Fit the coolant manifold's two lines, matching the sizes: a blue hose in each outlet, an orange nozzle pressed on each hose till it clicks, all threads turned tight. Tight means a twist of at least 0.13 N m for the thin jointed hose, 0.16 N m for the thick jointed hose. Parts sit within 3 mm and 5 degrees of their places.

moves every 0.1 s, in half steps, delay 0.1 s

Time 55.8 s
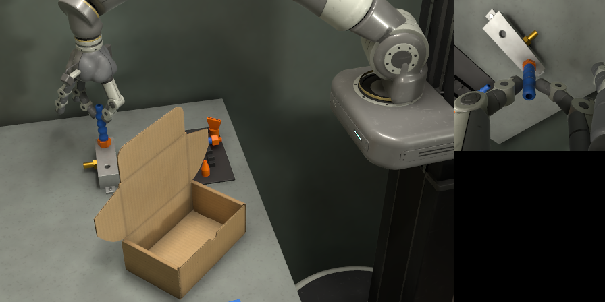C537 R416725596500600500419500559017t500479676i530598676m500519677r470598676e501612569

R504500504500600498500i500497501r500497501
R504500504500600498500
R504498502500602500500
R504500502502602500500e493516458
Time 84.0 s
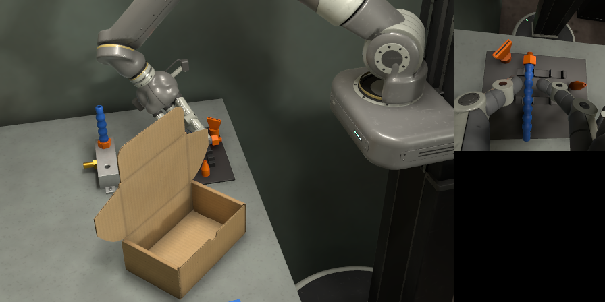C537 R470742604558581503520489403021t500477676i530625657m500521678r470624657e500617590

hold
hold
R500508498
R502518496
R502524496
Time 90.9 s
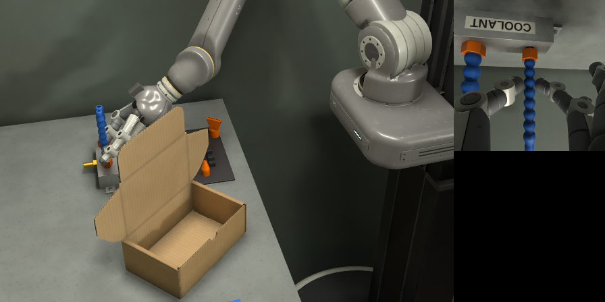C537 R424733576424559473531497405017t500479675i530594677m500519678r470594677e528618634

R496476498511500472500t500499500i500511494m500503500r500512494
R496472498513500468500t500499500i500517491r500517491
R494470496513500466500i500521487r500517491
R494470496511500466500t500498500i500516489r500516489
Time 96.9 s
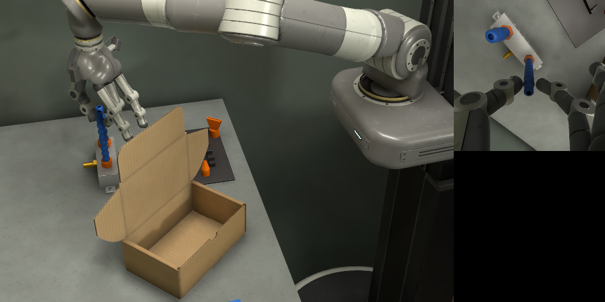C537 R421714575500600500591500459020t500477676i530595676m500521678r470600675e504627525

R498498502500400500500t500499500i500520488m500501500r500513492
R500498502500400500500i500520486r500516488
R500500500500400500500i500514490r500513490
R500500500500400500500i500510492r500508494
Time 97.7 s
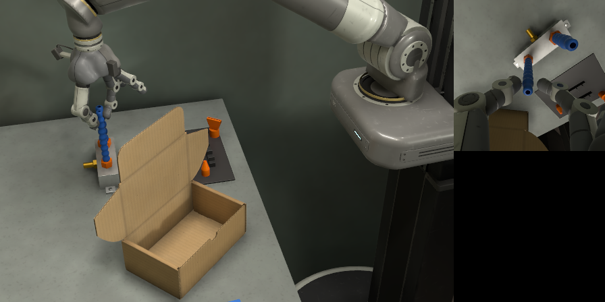C537 R421714575500600500542500591023t500476676i530624658m500522678r470623659e507611541

R500498500500400500500r500501499
R500500500500400500500
R500500500500400500500
R500500500498400500500i500501499
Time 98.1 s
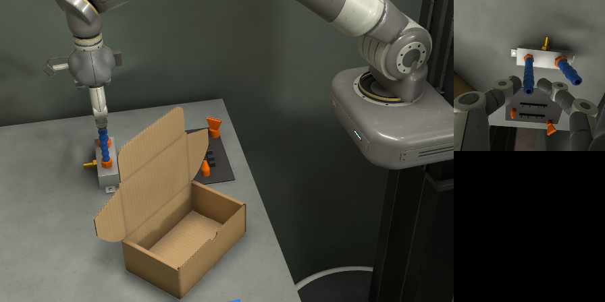C537 R421714575500600500465500594023t500476676i530624658m500522678r470624657e508606549

R500498500498400500500
R500500500500400500500
R500500500500400500500i500502498
R500500500500400500500e501492524
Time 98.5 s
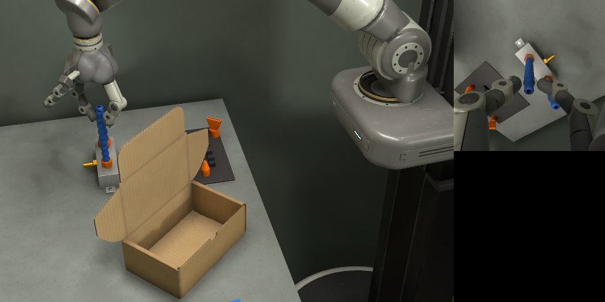C537 R421714575500600500409500541023t500476676i530623658m500522678r470625657e509604557

R500500500500400500500
R500500498500400500500
R500500500498400500500
R500498502498400500500
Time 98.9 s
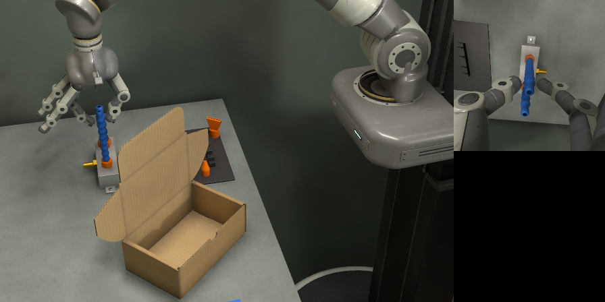C537 R421714575500600500407500464023t500476676i530623659m500522678r470625657e509602563

R500498500500400500500
R502500498500400500500
R502502498500400500500
R500500502500400500500
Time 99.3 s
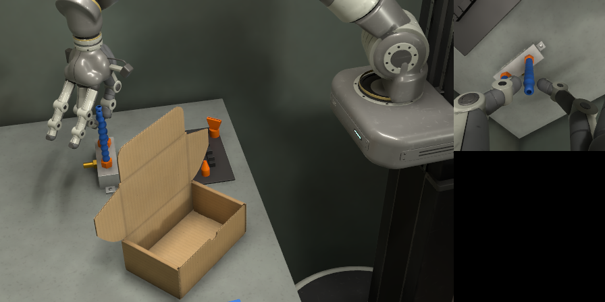C537 R421713575500600500459500409023t500476676i530623659m500522678r470625657e510601570

R500500502500400500500
R500500500500400500500
R502500500500400500500t500504500i500502498m500497500
R502500500500400500500t500505500m500495500
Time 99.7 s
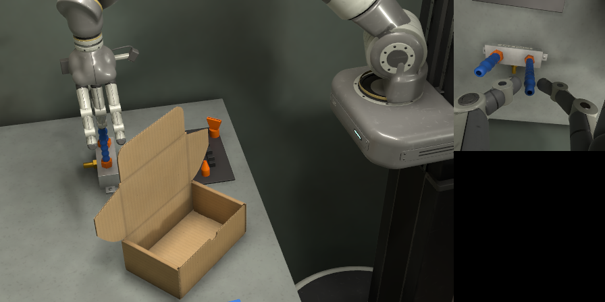C537 R421713575500600500536500407023t500476676i530623659m500522678r470625657e510601577

R500500500500404500500t500505500m500495500
R500500500500440500500t500505500m500495500
R500500500t500503499m500497499
Rt500508497i500499500m500488495r500495504
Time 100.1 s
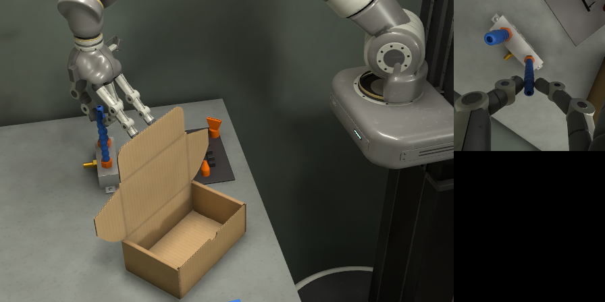C537 R421714575500600500585500448015t500480676i530622659m500518678r470625657e510602582

R500500498500508500500t500513494i500496503m500480491r500493506
R500500498500542500500t500515494i500493506m500478490r500492506
R500498498500582500500t500515494i500494505m500478490r500492506
R498498498500598500500i500495503r500492506e499498468
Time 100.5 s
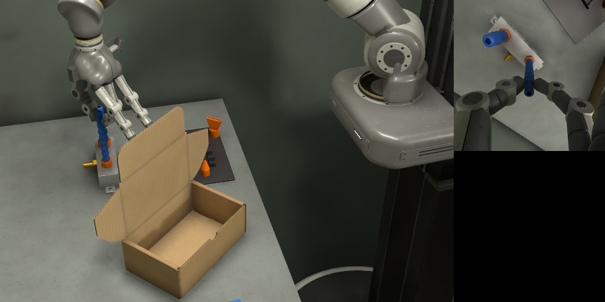C537 R421714575500600500578500437011t500481676i530615665m500516677r470619662e510602581

R498498500500600500500i500495503r500492505
R498498500500600500500m500478490r500492505
R498498500500602500500i500501499r500492505
R498498500500602500500r500492505
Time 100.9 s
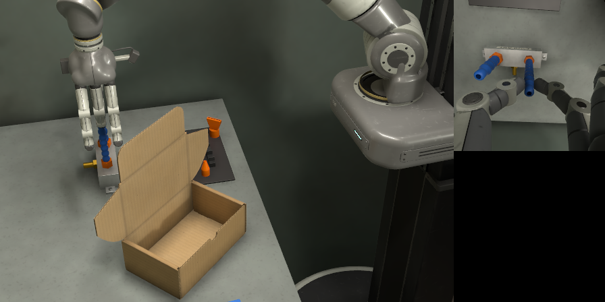C537 R421714575501600500511500401011t500482675i530604673m500516677r470609668e510601574

R498498500500600500500r500492504
R498498502502600500500r500492504
R498500502502602500500r500493504
R498498502500602500500
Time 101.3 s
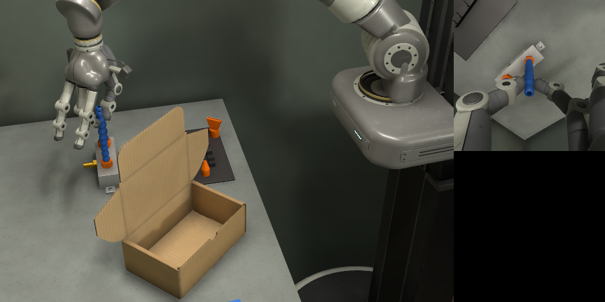C537 R421714575501600500437500422011t500482675i530603674m500516677r470600673e509602568

R498498504500600500500
R498500504502600500500
R500500504502600500500e499506462
R500498504500602500500
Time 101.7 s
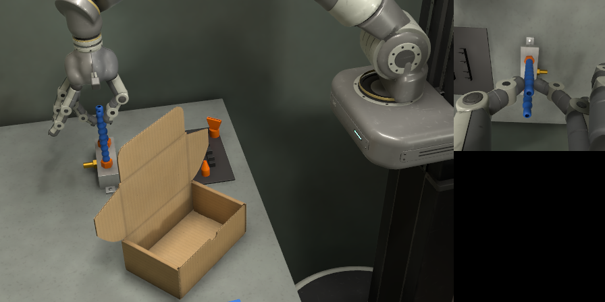C537 R421714575500600500401500489011t500482676i530603674m500516677r470595676e509603562

R500500506500602500500
R502500506500600500500
R502498504502600500500
R502500504502602500500
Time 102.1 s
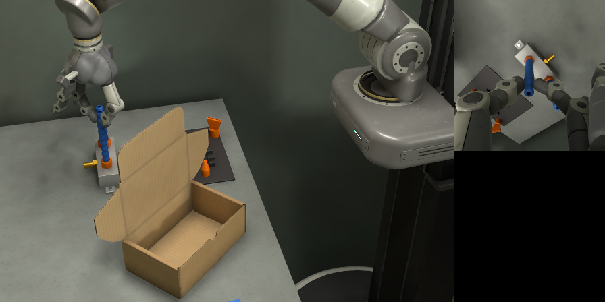C537 R421714575500600499422500563011t500482676i530603674m500516677r470595676e508604554

R504500504500602500500
R504498504500600500500
R504500504500600498500
R504500502500602498500e495524460
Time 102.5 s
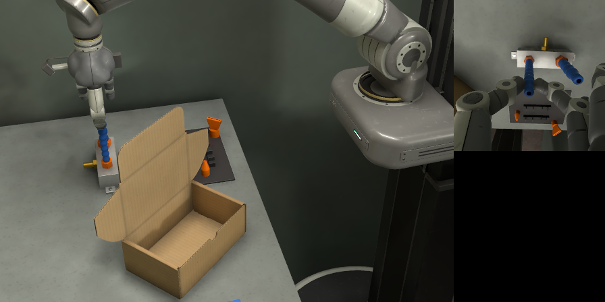C537 R421714575500600500490500600011t500482676i530603674m500516677r470595676e508607547

R504500502500600500500
R504500502500600500500
R504500500500602498500
R504500500500602498500
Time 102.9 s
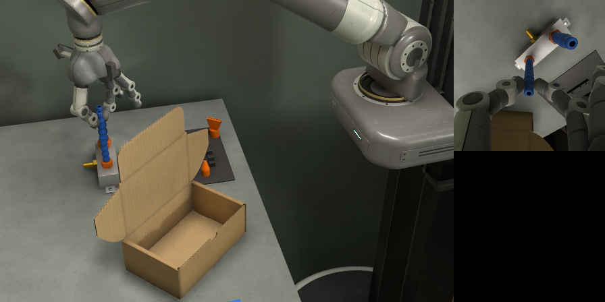C537 R421714575500600500564500577011t500482676i530603674m500516677r470595676e507613538

R504500500500600500500
R504500498500600500500
R502500498500600500500
R502500498500600498500
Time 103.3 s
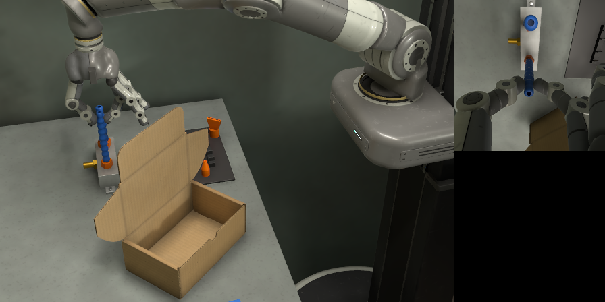C537 R421714575500600500600500509011t500482676i530603674m500516677r470595676e506619531

R502500498500600498500
R500500498500602500500e493550468
R500500498500596500500
R500500498500560500500
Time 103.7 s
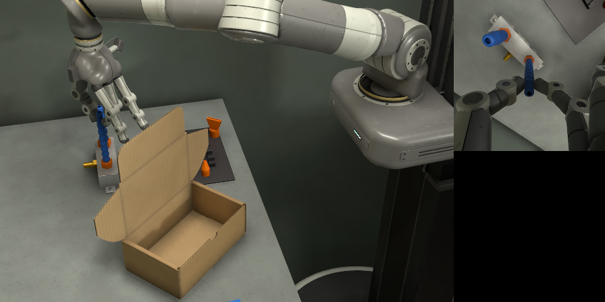C537 R421714575500600500576500435011t500482676i530603674m500516677r470595676e504629524

R498500498500520500500
hold
hold
Rt500508497i500503498m500488495
R500500500500496500500t500501500i500501500m500499500e498510494
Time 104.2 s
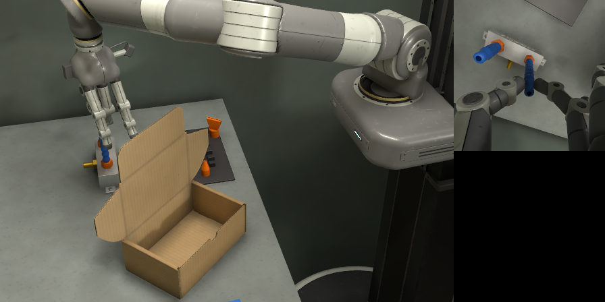C537 R421714575500600500556500417011t500482676i530603674m500516677r470595676e503633522

Rt500499500m500501500e496516492
R500500498500488500500t500497500m500502500
R500500498500454500500t500496500m500503500e502488506
R500500500500416500500i500499501
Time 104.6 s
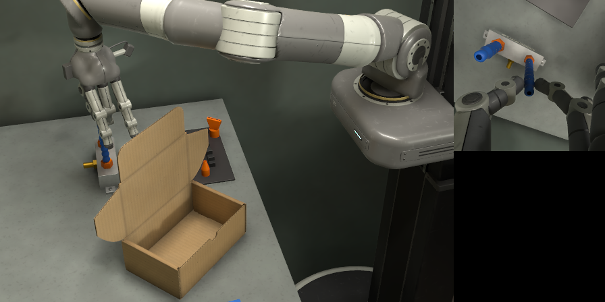C537 R421714575500600500560500420015t500479676i530603674m500518678r470595676e503635521

R500500502500400500500t500498500i500503498m500503500r500505497
R500498502500400500500i500510493r500514492
R500498502500402500500i500509494r500517490e509450534
R500500500500402500500t500499500i500516489m500501500r500516490
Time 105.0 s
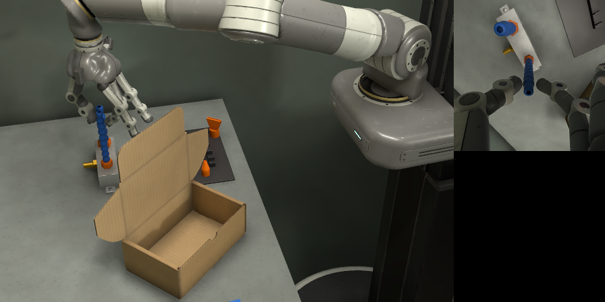C537 R421714575500600500598500478021t500477676i530603673m500521678r470600674e504626525

R502500502500402500500i500511492r500514490
R500500502500402500500i500507495r500511492
R500498502500400500500i500510492r500509493
R500498500500400500500r500506495
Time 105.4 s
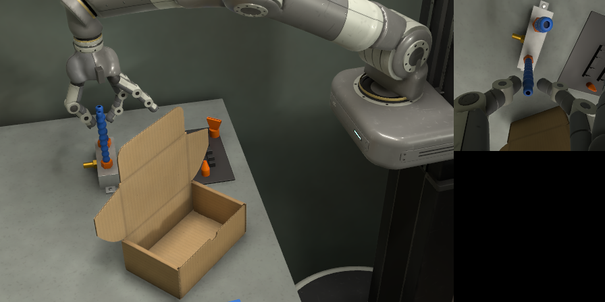C537 R421714575500600500585500552023t500476676i530615665m500522678r470619662e506617533

R500500500498400500500i500506495
R500500500498400500500i500503497
R500498502500400500500i500502498
R500498500500400500500
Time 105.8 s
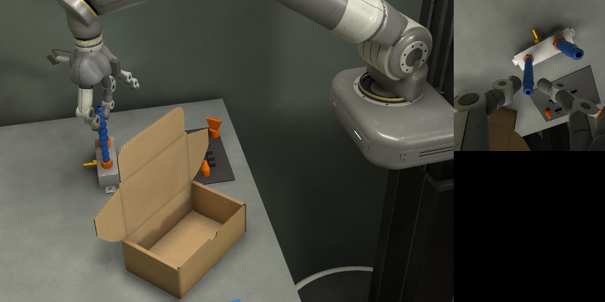C537 R421714575500600500523500597023t500476676i530624658m500522678r470624657e507610542

R500500500500400502500i500503497
R500500500498400500500
R500500500500400500500
R498500500500400500500i500504496
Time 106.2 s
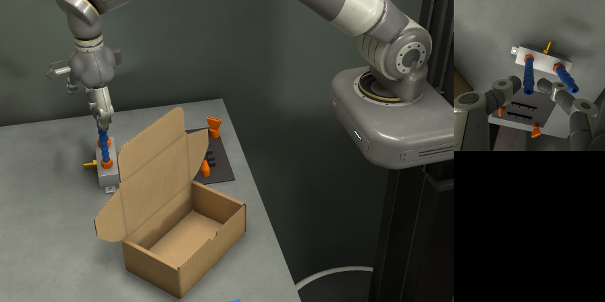C537 R421714575500600500447500585023t500476676i530622659m500522678r470624657e508606550

R500500498500400500500
R500498500500400500500e503492526
R500498500500400500500
R500500498500400500500
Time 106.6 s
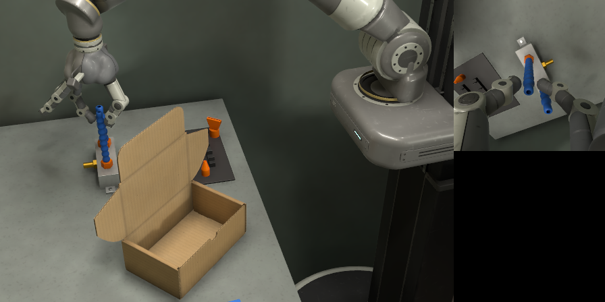C537 R421714575500600500403500522023t500476676i530622659m500522678r470624657e509604557

R502500500500400500500
R502500500500400500500
R500500500500400500500
R500500500500400498500
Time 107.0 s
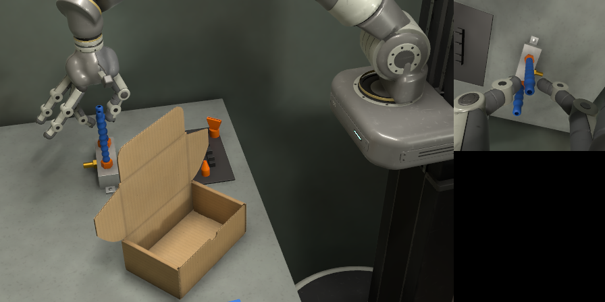C537 R421714575500600500416500446023t500476676i530622659m500522678r470624657e510602564

R500500500500400498500
R500500500500400500500
R502500500498400500500
R502500500498400500500
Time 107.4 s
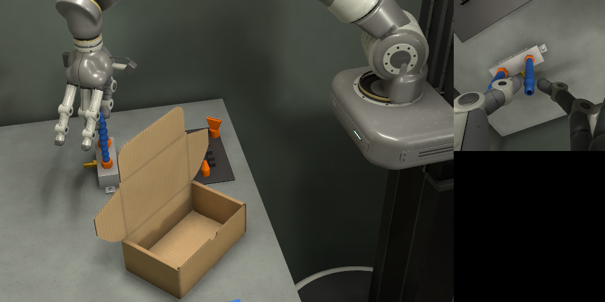C537 R421714575500600500478500402023t500476676i530622659m500522678r470624657e510602571

R500500502500400500500
R500500502500400500500t500504500i500503498m500497500
R500500500500400500500t500506500m500495500
R500500500500406500500e500500518
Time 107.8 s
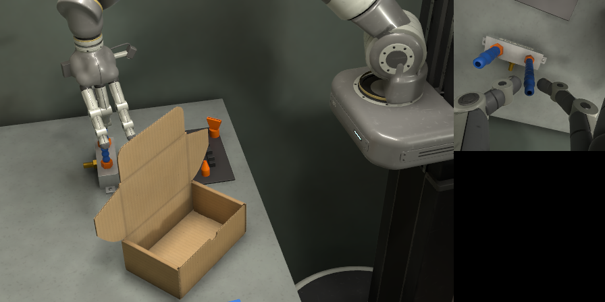C537 R421714575500600500554500416022t500476676i530623659m500521678r470625657e510602578

R500500500500440500500t500506500m500495500
Rt500504498m500495498
Rt500514494i500495504m500479491r500495504
R500500498500508500500t500523489i500493506m500466482r500493506
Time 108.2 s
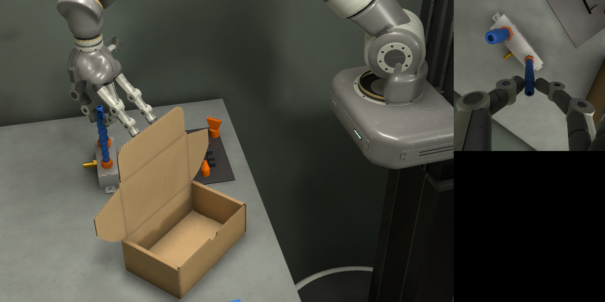C537 R421714575500600500586500449014t500481676i530624657m500518678r470625657e510602581

R500500498500544500500t500525488i500492506m500463480r500492506
R500498498500582500500t500526487i500492506m500463479r500492506
R500498498500598500500i500492506r500492506
R500498498500602500500t500525488i500492505m500464480r500492505
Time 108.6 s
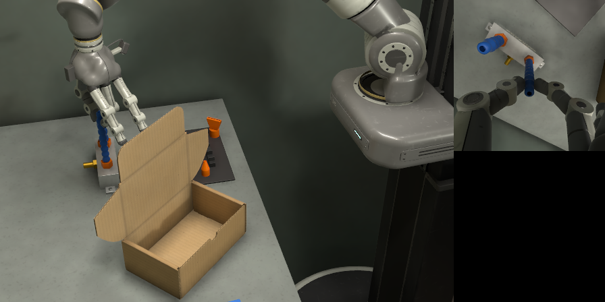C537 R421714575500600500564500423010t500482675i530616664m500516677r470616663e510602578

R500498500500604500500i500492505r500492505
R498498500500602500500i500492505r500492505
R498498500502602500500i500492505r500492504
R498498500502602500500t500524488i500492505r500492504
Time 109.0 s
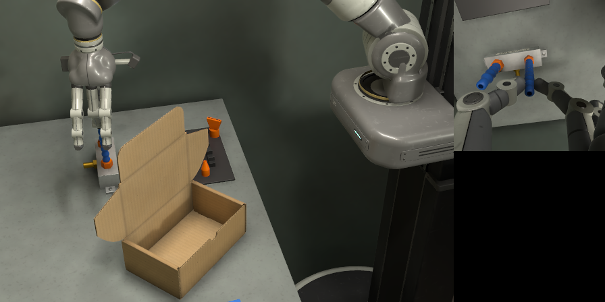C537 R421714575500600499490499401010t500483675i530607670m500516677r470607669e509601572

R498498502500602500500i500491504r500493504
R498498502500600500500
R498498502502600500500i500495502r500496503e499506462
R498498502502602500500r500496502
